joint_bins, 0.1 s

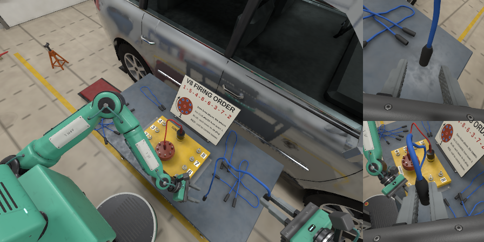R joints 122 77 -85 84 -39 92 -49, 517 -448 539, 26 78 -58, 96 -28 5, 15. L joints 112 -12 -122 103 17 -31 -57, 469 -301 180, 35 -77 -53, -85 -50 15, 46. Torso joints 700. Base. Camera 305 -279 1023, 43 30 -85, 64 -76 6

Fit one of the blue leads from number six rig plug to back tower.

128 128 128 128 128 128 128 1 126 125 127 122 129 130 128 108 128 128 128 128
